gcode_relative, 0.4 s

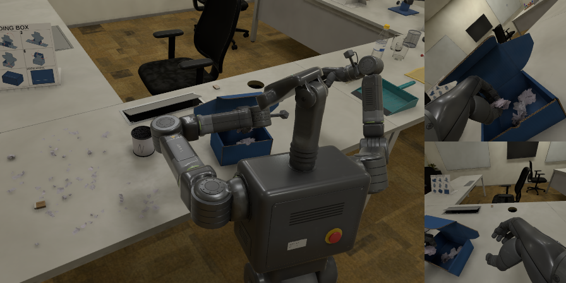R 561 -351 261, 0 65 -76, 100 0 0, 37, tips 15 21 124, 21 73 125, 4 72 125, -12 73 122, -28 75 109. L 531 -60 145, 28 0 -96, -96 5 -28, 12, tips 15 -33 124, 21 -59 126, 4 -59 125, -13 -54 121, -28 -55 109. Base. Camera -514 435 963, 74 -27 -61, -29 -95 6

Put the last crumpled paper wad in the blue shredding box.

T1 G91 G1 X0.1 Y0.3 Z0.0 A0.0 B0.0 C0.0 S36.5
T2 G91 G1 X29.3 Y-28.5 Z-53.9 A-0.4 B10.5 C2.0 S8.9
